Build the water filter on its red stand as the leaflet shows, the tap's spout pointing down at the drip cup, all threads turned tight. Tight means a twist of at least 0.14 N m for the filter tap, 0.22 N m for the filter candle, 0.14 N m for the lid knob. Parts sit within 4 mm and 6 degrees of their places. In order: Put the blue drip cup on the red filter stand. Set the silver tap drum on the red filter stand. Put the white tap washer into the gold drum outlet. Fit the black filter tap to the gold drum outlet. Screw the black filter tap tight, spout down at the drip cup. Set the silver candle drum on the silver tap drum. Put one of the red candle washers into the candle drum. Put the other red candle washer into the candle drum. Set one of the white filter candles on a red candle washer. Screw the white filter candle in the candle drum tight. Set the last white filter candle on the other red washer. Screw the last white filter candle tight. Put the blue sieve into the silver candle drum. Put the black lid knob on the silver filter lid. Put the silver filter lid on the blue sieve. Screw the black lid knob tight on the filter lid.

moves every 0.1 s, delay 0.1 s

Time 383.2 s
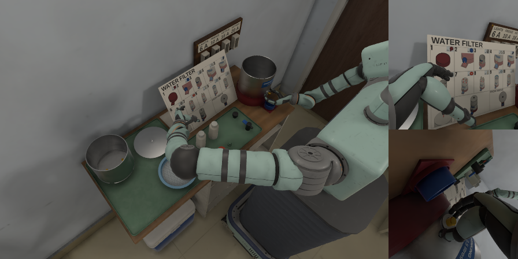C557 R604743470433498574426517435037t513514605i518564605m503564606e693679446 L497716414560557556568500427081t513511603i518410604m503410606e497644318

Ri500501500
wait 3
R509498488t500500499
R517498477499500499500t500496499i500504500m500504499
R513496473494500494500
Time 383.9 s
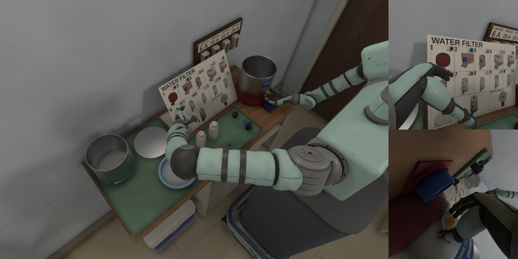C557 R606743466433499575426517435038t513514605i518565605m503564606e697678445 L497716414560557556568500427081t513511603i518410604m503410606e497644318

R504493473489500490500t500497500
R496491476487499488500m500502500
R492491480487499487500
R490491482487499487500e497483510
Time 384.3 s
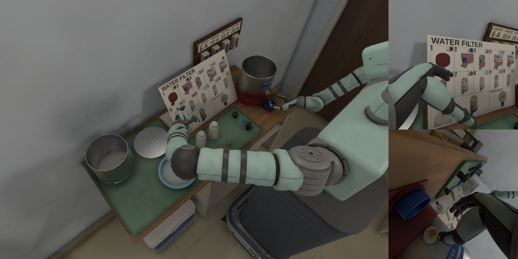C557 R607741456435521573429518432045t513510604i518568605m503568605e701670446 L498716414560557556568500427081t513511603i518410604m503410606e497644318

R490491482486498487500
R490491482486498487500
R490491481486499487500
R489491482486499487500
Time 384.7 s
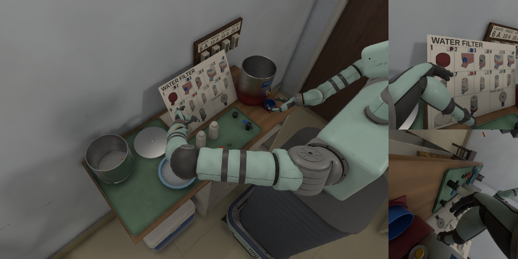C557 R603739447441548564434517427046t513510604i518568605m503569605e695663452 L497716414560557556568500427081t513511603i518410604m503410606e497644318

R488493484486499487500
R486495485486499487500
R485496485486499487500
R484497486486499486500
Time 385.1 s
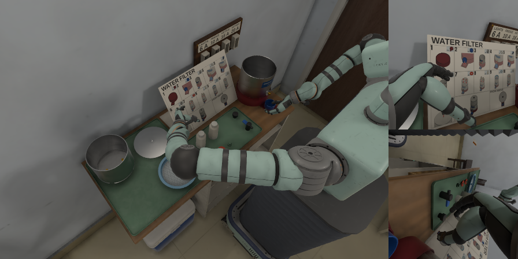C557 R598737440451571551439514422046t513510604i518568605m503569605e680652460 L497716414560557556568500427081t513511603i518410604m503410606e497644318

R484498487486500486500
R482499487486500486500
R480501488486499486500
R479502490486499487500
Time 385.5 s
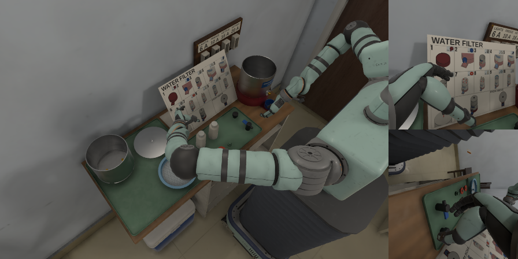C557 R590738433468589534442510419046t513510604i518568605m503569605e657642464 L497716414560557556568500427081t513511603i518410604m503410606e497644318

R477503491486500487500
R476505491486500486500
R476505491487499487500
R476505492488499488500
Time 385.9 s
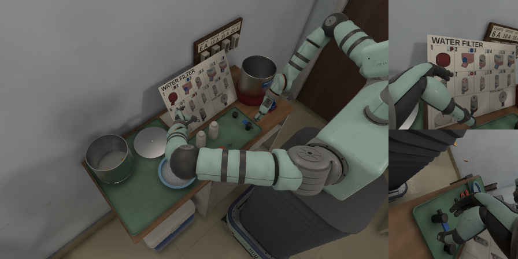C557 R580741429487598513444504417046t513510604i518568605m503569605e630634458 L497716414560557556568500427081t513511603i518410604m503410606e497644318

R479505492489499489500
R489502495493500494500
R498499498498500498500
hold
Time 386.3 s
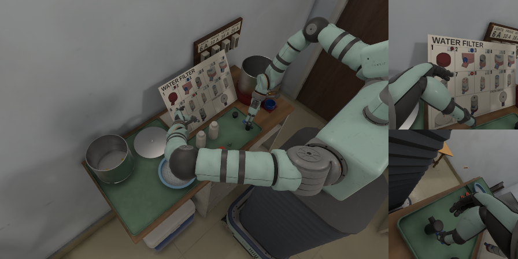C557 R573743426500600500445500417046t513510604i518568605m503569605e618634451 L497716414560557556568500427081t513511603i518410604m503410606e497644318

hold
hold
hold
R501508499500501500500
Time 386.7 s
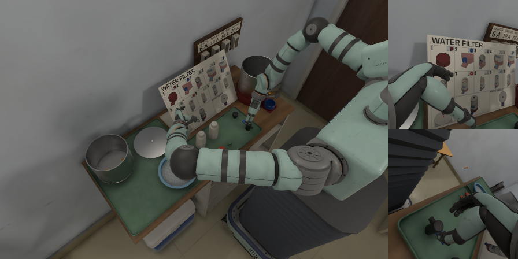C557 R574743426500600500445501416046t513510604i518568605m503569605e618634451 L497716414560557556568500427081t513511603i518410604m503410606e497644318

R501517500500502500500
R501520500500502501500
R501519500
R501515500
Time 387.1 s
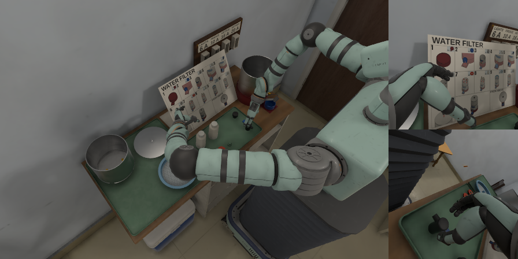C557 R573750426500600500443500418046t513510604i518568605m503569605e618643451 L497716414560557556568500427081t513511603i518410604m503410606e497644318

R501511499
R501505499500501500500
hold
hold
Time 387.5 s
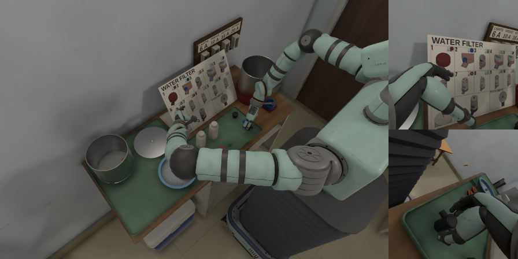C557 R573755426500600500442500418046t513510604i518568605m503569605e618646450 L497716414560557556568500427081t513511603i518410604m503410606e497644318

hold
hold
R502499500
hold
R502499500
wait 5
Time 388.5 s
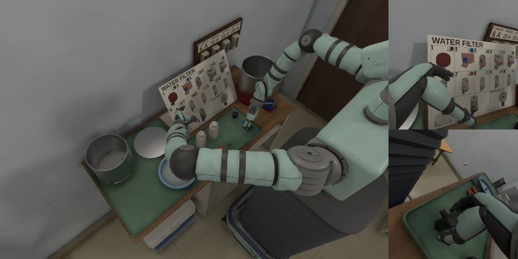C557 R574755426500600500442500418045t513510604i518568605m503569605e618646451 L497716414560557556568500427081t513511603i518410604m503410606e497644318

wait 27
Rt500502500i500499500m500499500
Rt500506500i500495500m500495500
hold
Ri500495500m500495500
Rt500504500i500495500m500495500
Rt500504500i500495500m500495500
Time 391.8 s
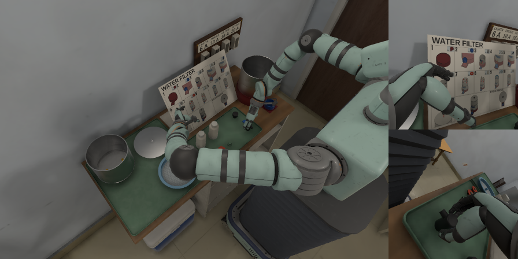C557 R574755426500600500442500418034t513516604i518562605m503563605e618646451 L497716414560557556568500427081t513511603i518410604m503410606e497644318

Ri500495500m500495500
Rt500504500i500495500m500495500
Rt500504500i500495500m500495500
R501498500t500504500i500495500m500495500
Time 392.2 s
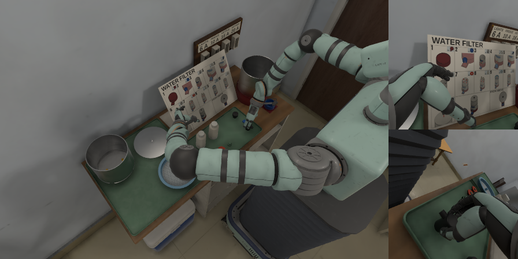C557 R574755426500600500442500418024t513520605i518556605m504556605e618646451 L497716414560557556568500427081t513511603i518410604m503410606e497644318

R501497500t499500500i500499500m500495500
R501495500t500501500i500499500m500499500
R501485499t500512497i499493498m500498499
R502474500501499501500t502523493i499486495m500495497
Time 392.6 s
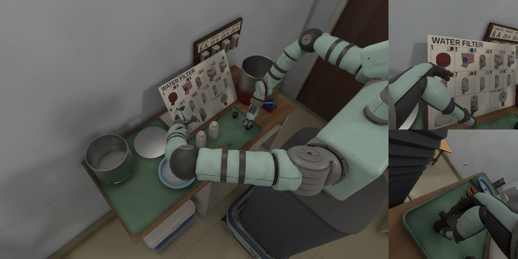C557 R573752426500600500442500418022t513520605i518555606m503554606e618644451 L497716414560557556568500427081t513511603i518410604m503410606e497644318

R508470501505499504500t503528489i499482493m500492496
R514472502509500508500t503526490
R518480503511500511500t503526490i499482493m501491496
R519489504512499511500 L505498501501500501500
